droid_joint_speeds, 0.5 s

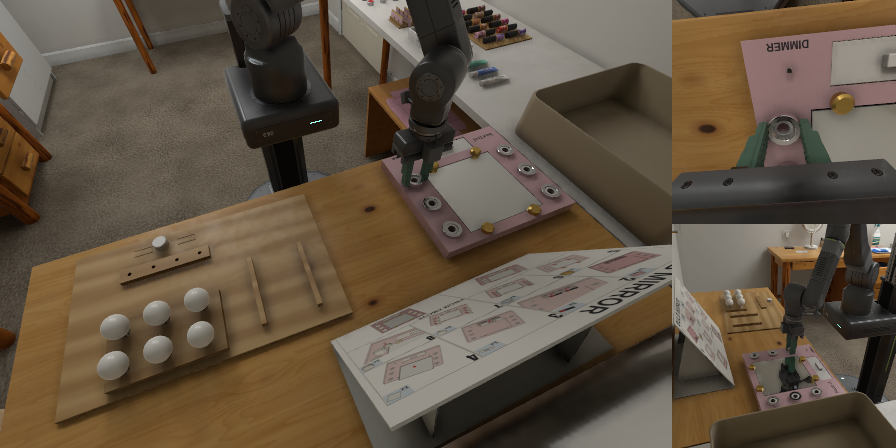R joints -35 46 102 -3 31 37, 454 193 44, 3 -1 -100, -1 100 -1, 36. Torso joints 464. Base. Camera 858 -135 553, -56 19 -81, 36 93 -3

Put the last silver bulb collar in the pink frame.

[-0.01, -0.09, 0.03, -0.01, 0.04, 0.02, 1.00, 0.000, 0.000, 0.000, 0.002]
